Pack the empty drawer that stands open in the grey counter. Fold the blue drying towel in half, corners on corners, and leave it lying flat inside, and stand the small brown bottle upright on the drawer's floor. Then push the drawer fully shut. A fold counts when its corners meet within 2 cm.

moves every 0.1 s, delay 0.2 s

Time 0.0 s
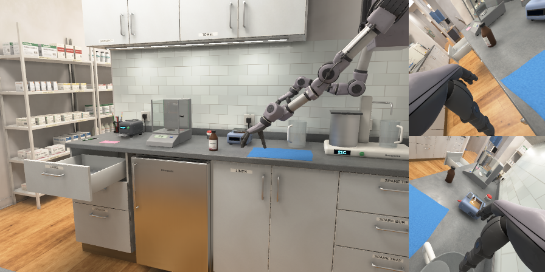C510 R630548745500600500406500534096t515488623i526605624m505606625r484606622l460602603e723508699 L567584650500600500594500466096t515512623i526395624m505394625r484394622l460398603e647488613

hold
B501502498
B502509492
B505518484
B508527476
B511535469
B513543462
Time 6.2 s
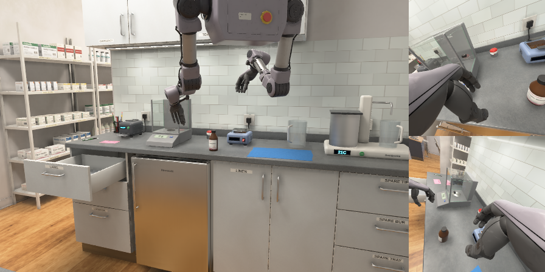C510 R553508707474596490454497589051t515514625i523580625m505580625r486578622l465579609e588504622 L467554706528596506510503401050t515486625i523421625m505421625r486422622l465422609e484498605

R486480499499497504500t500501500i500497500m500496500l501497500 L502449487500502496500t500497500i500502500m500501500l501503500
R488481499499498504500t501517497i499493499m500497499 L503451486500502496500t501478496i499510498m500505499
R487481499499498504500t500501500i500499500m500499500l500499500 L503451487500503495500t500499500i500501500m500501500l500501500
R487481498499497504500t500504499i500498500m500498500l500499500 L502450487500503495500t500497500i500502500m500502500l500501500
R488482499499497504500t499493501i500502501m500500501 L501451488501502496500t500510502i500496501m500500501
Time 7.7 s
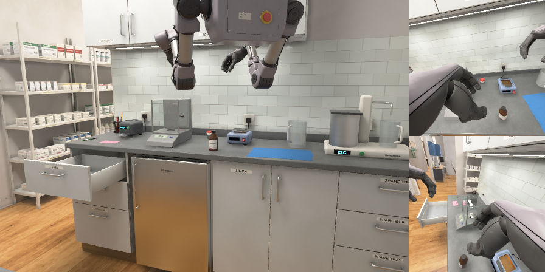C510 R533479705457588479444492583040t515519624i523575625m505574626r487575622l466575609e573495637 L472480687546588506498508400040t515481624i523426625m505426626r487425622l466425609e476495608

L500500501
hold
L500500500
R500503500 L500503500
R500507500e500507500 L500508500e500508499
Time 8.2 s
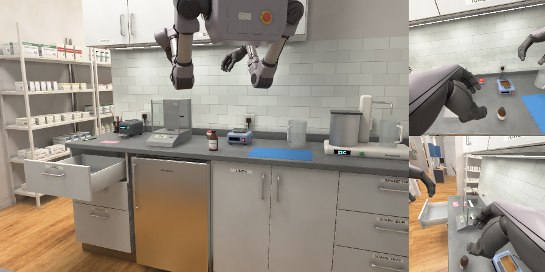C510 R533479705457588479444492583040t515519624i523575625m505574626r487575622l466575609e573495637 L472479687547588506498508400040t515481624i523426625m505426626r487425622l466425609e475495608

R500513500e500513501 L500513500e499514500
R500517500e500518501 L500517500e499518501
R500520500e500520500 L500520500e500520500
R500525499e501523498 L500525500e501523498
R500526499e501523497 L500525500e501523497
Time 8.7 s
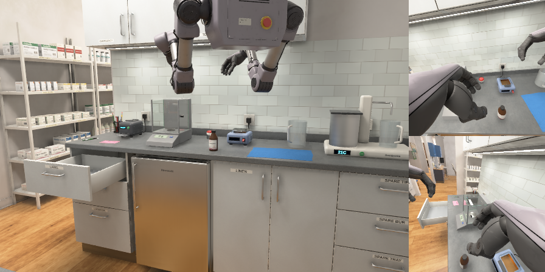C510 R533487705457588479444492583040t515519624i523575625m505574626r487575622l466575609e573502637 L472487687547588506498508400040t515481624i523426625m505426626r487425622l466425609e475502608

R500523500e501522499 L500523500e500522498
R500520501e500521501 L500521500e500521500
R500520500e500521501 L500521500e500521500
R500521500e500521500 L500521500e500521500
R500522500e500521500 L500521500e500521499
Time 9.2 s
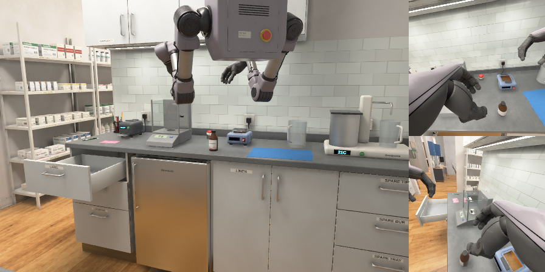C510 R533499705457588479444492583040t515519624i523575625m505574626r487575622l466575609e573514636 L472499687547588506498508400040t515481624i523426625m505426626r487425622l466425609e475514607

R500521500e500521500 L500520500e500521500
R500521500e500521500 L500521500e500522500
R500521500e500521500 L500521500e500521499
R500520500e500520500 L500520500e500521500
R500521500e500521500 L500521500e500521500
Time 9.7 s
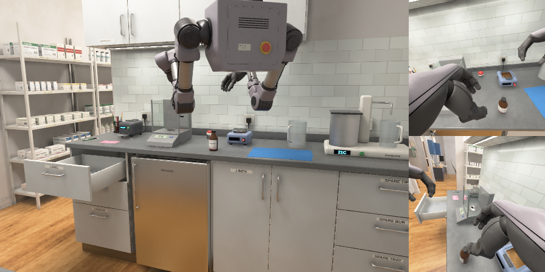C510 R533511705457588479444492583040t515519624i523575625m505574626r487575622l466575609e573526636 L472511687547588506498508400040t515481624i523426625m505426626r487425622l466425609e475526607

R500519500e500520501 L500520500e500521500
R500519500e500520501 L500519500e500520500
R500522500e500521500 L500521500e500521500
R500521500e500521500 L500521500e500521500
R500520500e500520501 L500520500e500521500
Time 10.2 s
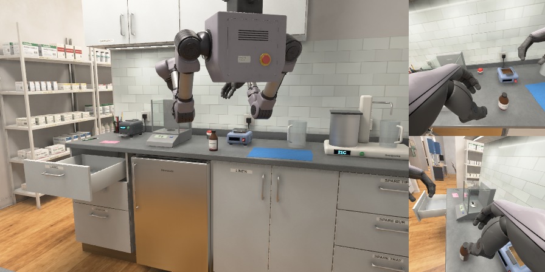C510 R533522705457588479444492583040t515519624i523575625m505574626r487575622l466575609e573537636 L472522687547588506498508400040t515481624i523426625m505426626r487425622l466425609e475537607

R500520500e500521501 L500520500e500521500
R500521500e500521500 L500520500e500521500
R500520500e500520501 L500520500e500520500
R500517500e500519502 L500517500e499520502
R500512500e499516504 L500512500e499516503
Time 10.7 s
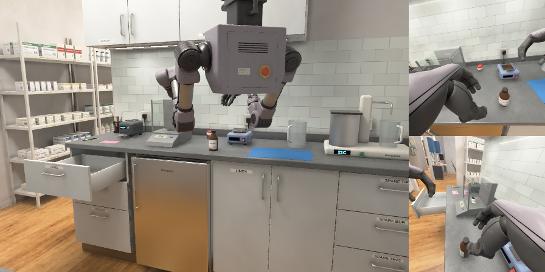C510 R533533705457588479444492583040t515519624i523575625m505574626r487575622l466575609e573548636 L472533687547588506498508400040t515481624i523426625m505426626r487425622l466425609e475548608

R500507500e499510502 L500507500e499510502
hold
hold
hold
B501501497
B503504492
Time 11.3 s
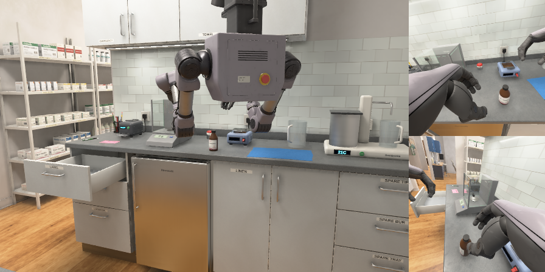C510 R533536705457588479444492583040t515519624i523575625m505574626r487575622l466575609e573552637 L472536687547588506498508400040t515481624i523426625m505426626r487425622l466425609e475552608

B506509485
B509514477
B511518470
B514522463
B517525458
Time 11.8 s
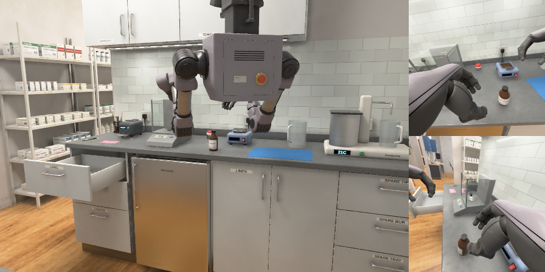C510 R535536706456588482449492586040t515519624i523575625m505574626r487575622l466575609e571552637 L474536692547588503493508401040t515481624i523426625m505426626r487425622l466425609e472552615

B520528452
B522531446
B524535440
B526538436
B527540432
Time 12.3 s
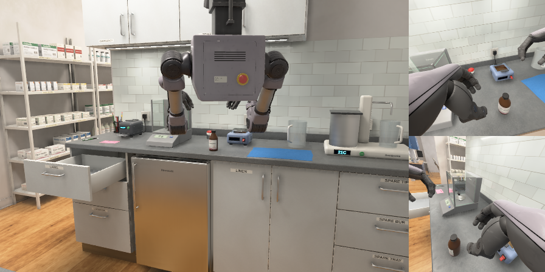C510 R543536711453588490465492593040t515519624i523575625m505574626r487575622l466575609e566552637 L480536708547588495475507403040t515481624i523426625m505426626r487425622l466425609e464552634

L500500501 B529541428
B532543424
B534545420
B535548417
B534548417
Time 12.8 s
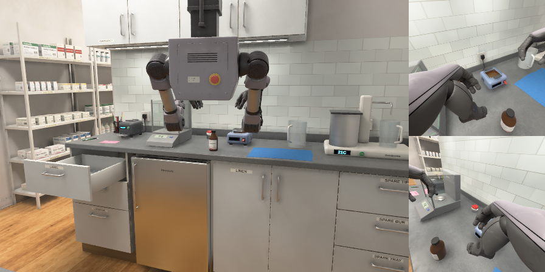C510 R556536716452588503491492599040t515519624i523575625m505574626r487575622l466575609e558552638 L494536729544588482450507414040t515481624i523426625m505426626r487425622l466425609e459552663

B535548416
B536549413
B535548415
B536549414
B535548416
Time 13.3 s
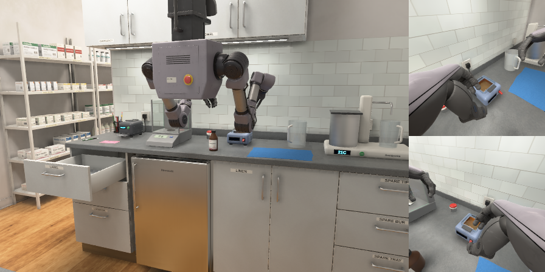C510 R572536717455588517522492597040t515519624i523575625m505574626r487575622l466575609e550552642 L518536749536588469426507433040t515481624i523426625m505426626r487425622l466425609e464552697

B534546419
B533545421
B532544423
B529542428
B528539432
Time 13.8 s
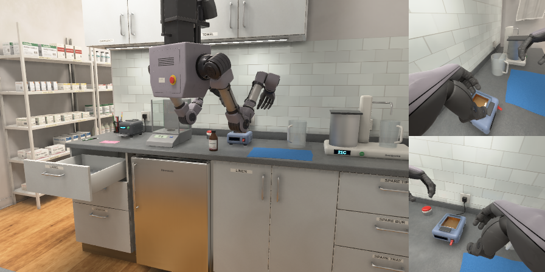C510 R588536713463588530551492586040t515519624i523575625m505574626r487575622l466575609e544552648 L546536760525588460409507459040t515481624i523426625m505426626r487425622l466425609e478552726

B526537435
B524534442
B521531447
B519527453
B516524458
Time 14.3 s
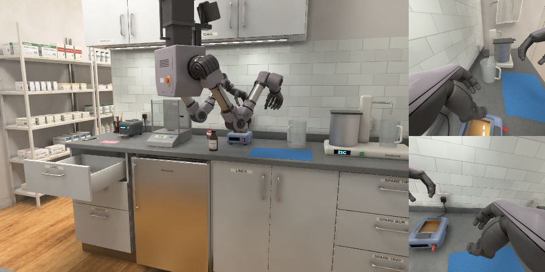C510 R599536707471588538570492571040t515519624i523575625m505574626r487575622l466575609e541552654 L569536763515588455402507482040t515481624i523426625m505426626r487425622l466425609e495552745

B513521465
B511517472
B508513479
B505508486
B503504493
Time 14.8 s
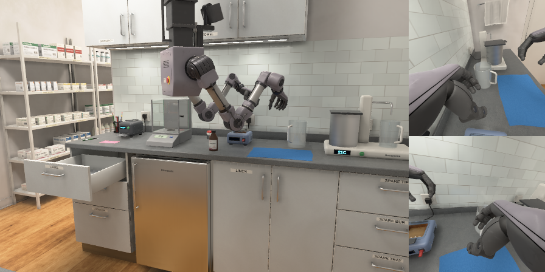C510 R604536702476588542579492561040t515519624i523575625m505574626r487575622l466575609e540552658 L582536761509588453400507496040t515481624i523426625m505426626r487425622l466425609e505552753

B500503494
B496508486
B493517473
B490526459
B488533447
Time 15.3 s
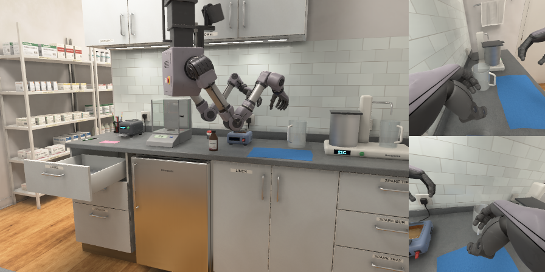C510 R604536699478588542581492557040t515519624i523575625m505574626r487575622l466575609e536552658 L585536759507588453400508500040t515481624i523426625m505426626r487425622l466425609e506552755

B486538437
B484542431
B483546425
B484547424
B484546426
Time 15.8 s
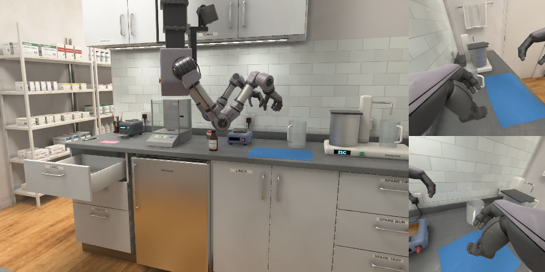C510 R591536686488588546592492538040t515519624i523575625m505574626r487575622l466575609e514552660 L585536749496588453403507522040t515481624i523426625m505426626r487425622l466425609e508552762

B485544429
B486539436
B487534444
B489527455
B493519468
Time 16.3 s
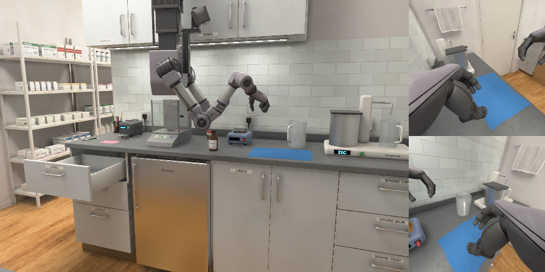C510 R572536674501588548599492513040t515519624i523575625m505574626r487575622l466575609e492552669 L583536736484588455412507547040t515481624i523426625m505426626r487425622l466425609e512552769

B496512481
hold
hold
R500500499
hold
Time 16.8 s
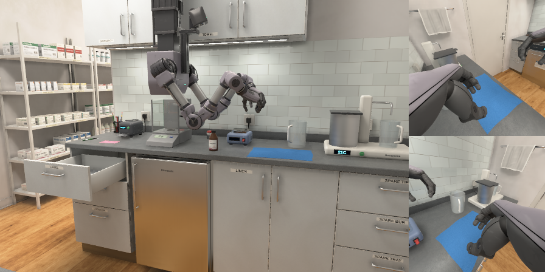C510 R566536672505588548600492504040t515519624i523575625m505574626r487575622l466575609e487552673 L582536733480588457416507554040t515481624i523426625m505426626r487425622l466425609e514552771

hold
R505507499499501500500 L505507497501500499500
R512515498497502500500 L512515493503499499500
R520525496495504501500 L520525488505498498500
R527533495493506501500 L526533485506497497500
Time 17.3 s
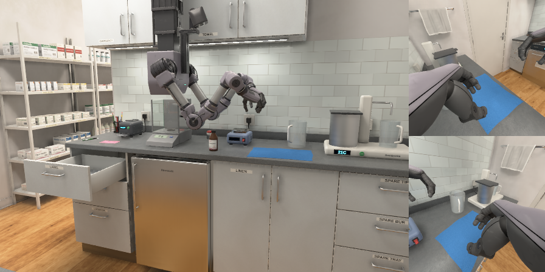C510 R567538671505588546600492504040t515519624i523575625m505574626r487575622l466575609e487552674 L583538732481589458416508553040t515481624i523426625m505426626r487425622l466425609e513552769

R531538495491507501500 L529539483507497496500
R532540495491507501500 L531541483508497496500
R532542494491507501500 L532542482509497496500
R532542494491507501500 L531542482508496496500
R530540495490507501500 L528540483508496496500
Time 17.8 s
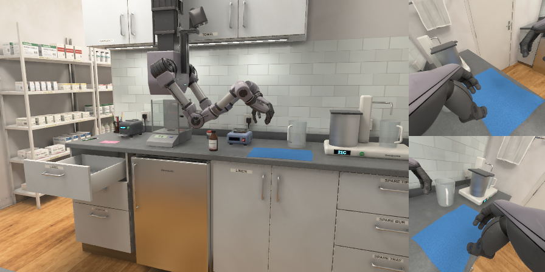C510 R582557668507594534600495494040t515519624i523575625m505574626r487575622l466575609e491550682 L598558724487594468414505550040t515481624i523426625m505426626r487425622l466425609e513549759

R529541496489507501500 L527541484510495495500
R526539496488507502500 L525538484511494495500
R524538496488507504500 L523538485512494496500
R524537497487507504500 L522537486513494496500
R523535497487506503500 L521536487513493495500
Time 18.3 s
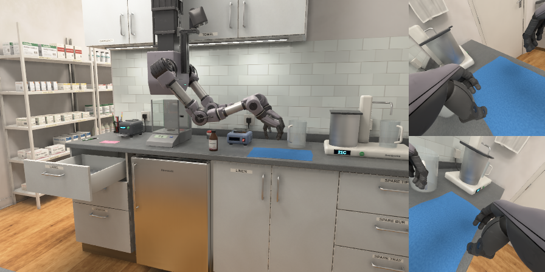C510 R597579665505599515598497483040t515519624i523575625m505574626r487575622l466575609e497545686 L613579716495599484410502544040t515481624i523426625m505426626r487425622l466425609e517542752

R517529499490505503500 L516530489510494496500
R512521499493504502500 L511521492507497497500
R507511500 L507510497
L502503499501499499500
hold
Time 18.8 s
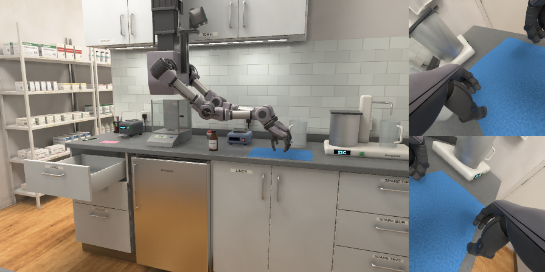C510 R606594663499600498597500475040t515519624i523575625m505574626r487575622l466575609e505537686 L622594711501600502407500536040t515481624i523426625m505426626r487425622l466425609e525532747

hold
hold
hold
R500500499
hold
R501500499
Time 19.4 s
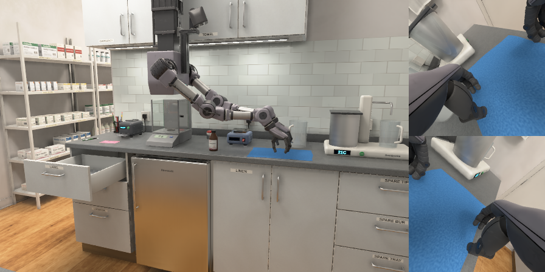C510 R606594663500600498597499474040t515519624i523575625m505574626r487575622l466575609e504538687 L622594711501600502407500536040t515481624i523426625m505426626r487425622l466425609e524532747

hold
hold
hold
R500507500499500500500 L500507498
R500513499 L499513496
R499514499 L499515497
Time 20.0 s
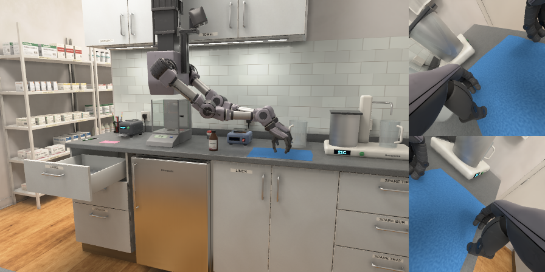C510 R607594663500600498597499474040t515519624i523575625m505574626r487575622l466575609e505537686 L622595711501600502407501536040t515481624i523426625m505426626r487425622l466425609e525531747

R500512500 L499513498
R500511500 L500511499
R500509500 L500509500
R500505500
L498504501m500499500
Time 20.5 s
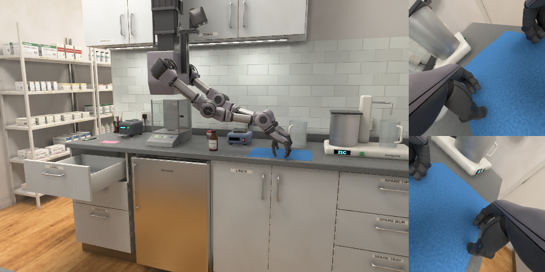C510 R606601662500600497597499474040t515519624i523575625m505574626r487575622l466575609e506536685 L622601710502600502407501536040t515481624i523426625m505426625r487425622l466425609e528528747

Rt501501500 Li500499500
hold
Rt501502500i500498500m500498500r500498500l500498500 Lt500498500i500501500m500502500r500502500l500502500
Rt501505500i500495500m500495500r500495500l501495500 Lt500495500i500504500m500505500r500505500l501505500
Rm500495500r500495500
Ri500495500m500495500r500495500l501495500 Li500504500m500505500r500505500l501505500
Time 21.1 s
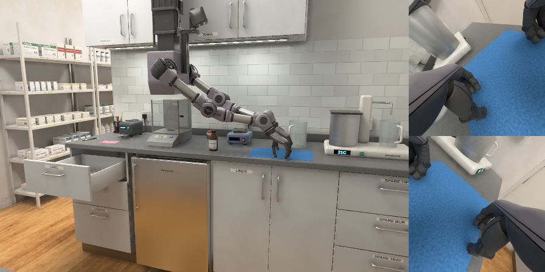C510 R607601662500600497597499474036t515520624i523571625m505571625r487572622l467572609e506536685 L622601709501600502407501536036t515480624i523428625m505429625r487428622l467428609e528528747

Rt500504500i500495500m500495500r500495500l501495500 Lt500496500i500504500m500505500r500505500l501505500
Rt500504500i500495500m500495500r500495500l501495500 Lt500496500i500504500m500505500r500505500l501505500
Rt500504500i500495500m500495500r500495500l501495500 Lt500496500i500504500m500505500r500505500l501505500
Rt500504500i500495500m500495500r500495500l501495500 Lt500496500i500504500m500505500r500505500l501505500
Rt500504500i500495500m500495500r500495500l501495500 Lt500495500i500504500m500505500r500505500l501505500
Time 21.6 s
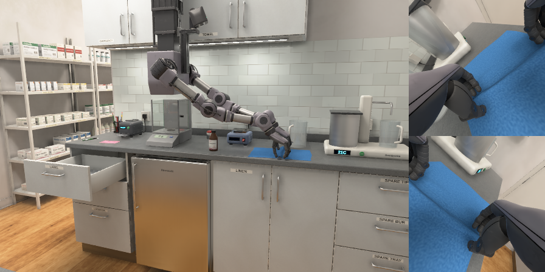C510 R607601662500600497597499474026t515524624i522565625m505565625r488565622l468566609e506536685 L622601710501600502407501536027t515477624i522433625m505435625r488435622l468435609e528528747

Rt500505500i499495500m500495500r500494500l501495500 Li500504500m500505500r500505500l501505500
Rt500505500i499495500m500495500r500494500l501495500 Lt501495500i500504500m500506500r500505500l501505500
Rt500505500i499494500m500494500r501494500l501495500 Lt501494500i500504500m500506500r500505500l501505500
Rt500505500i499494500m500494500r501494500l501495500 Lt501494500i500504500m500506500r500506500l501505500
Rt501505500i499494500m500494500r501494500l501494500 Lt501494500i500504500m500506499r501506500l501506500
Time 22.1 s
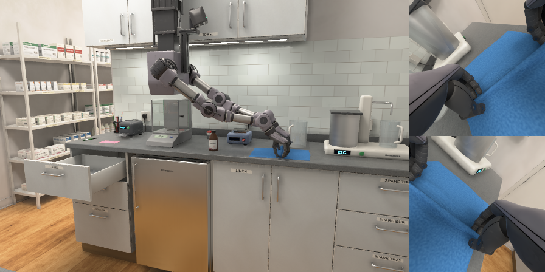C510 R607601662500600497597499474012t514530624i521557626m505557626r488556622l470558609e506536685 L622601710501600502407500536016t514472624i522440625m505443626r488443622l470442609e528528747

Rt501505500i499494500m500494500r501494500l501494500 Lt500494500i500504501m500506500r501506500l501506500
Rt500505500i499494499m500494500r501494499l501494500 Lt500494500i500504500m500506500r501506500l501506500
Rt500505500i500494498 Lt500494500i500505500m500505500r500505500
Rt500507500 Lt500494500i499506500
Rt501510497i500495498m500497498r500499500 Lt500493500
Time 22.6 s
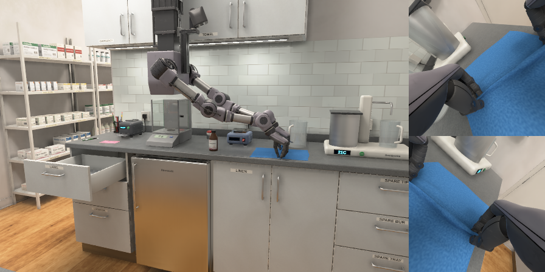C510 R607601662500600497597499474000t515534625i521550625m505549626r489548621l471550610e506536685 L622601709502600502407501536001t515465625i521446625m505451626r489452622l471451610e528528747

Rt503526489i499486494m500492495 Lt500498499i499506499
Rt505540479i498477489m500487493 Lt502481493i499510496m500506497
Rt506544475i498475487m500486492 Lt504465484i499518492m500511494
Lt507454474i498523488m500514492
hold
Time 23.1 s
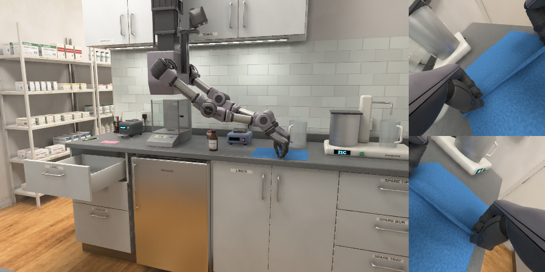C510 R607601663500600497597499474000t515536625i521549625m505548626r489547621l472549610e506536685 L622601709502600502407501536000t514463625i521451625m505452626r489453622l472451610e528528747

hold
hold
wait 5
R498497500 L498498501
R498490500 L498491501
R499483500 L499483501
